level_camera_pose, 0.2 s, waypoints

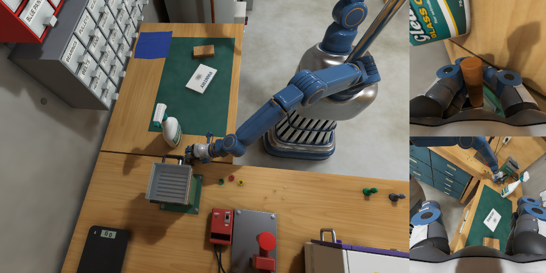R 175 562 844, -8 45 -89, -91 -40 -12, 115, tips 0 -72 116, 15 70 117, -15 70 117. L -140 862 276, -82 57 3, 57 82 -8, 2, tips 0 14 116, 16 -11 120, -15 -10 119. Camera 1762, -9 92 39, 100 9 0
R544640461492545411409460488115t500500500i500500500m500500500 L465715319418557503557582492002t500500500i500500500m500500500

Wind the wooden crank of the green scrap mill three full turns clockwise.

L473707318420560505559580492001i500501499m499503499
